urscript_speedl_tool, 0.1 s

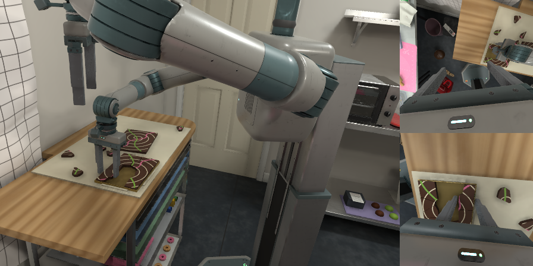R -289 603 945, 0 100 0, -95 0 30, 56. L -265 222 707, 0 100 0, -14 0 99, 128. Base. Camera 634, 4 40 92, 100 -10 0

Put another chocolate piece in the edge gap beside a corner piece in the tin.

speedl(in_tool([-0.001, 0.001, -0.024, 0.00, 0.00, 0.00]), a=5) # right
rq_move(133) # right
speedl(in_tool([0.000, 0.000, 0.000, 0.00, 0.00, 0.00]), a=5) # left
rq_move(0) # left
set_base([0.000, 0.000, 0.00])
